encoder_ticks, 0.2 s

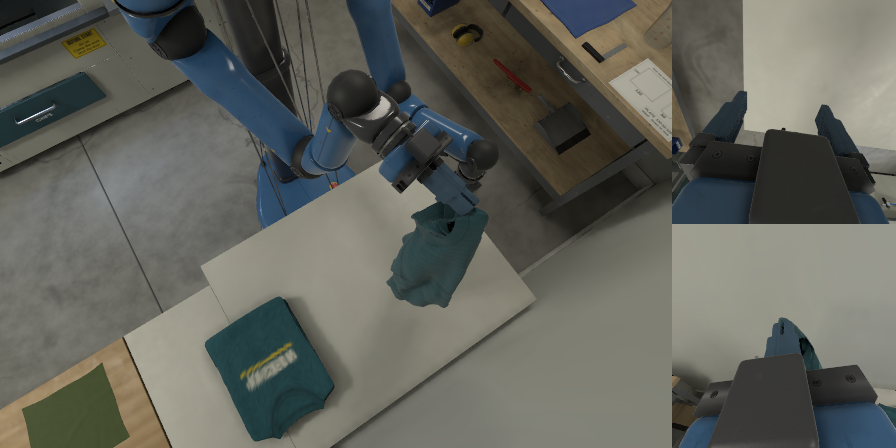R joints -22 54 114 -9 -86 1, 683 -6 754, 96 23 -13, 24 -97 1, 3. L joints 5 26 89 0 -115 -5, 573 262 230, 0 0 -100, 0 -100 0, 94. Torso joints 818. Base. Camera 742 -258 1243, -25 16 -95, 53 85 0
1796,2667,3342,1950,1073,2061,3,2109,2342,3064,2048,738,1987,94,818,0,0,2048

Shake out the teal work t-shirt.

1799,2679,3334,1959,1086,2058,0,2109,2342,3065,2048,738,1987,94,818,0,0,2048
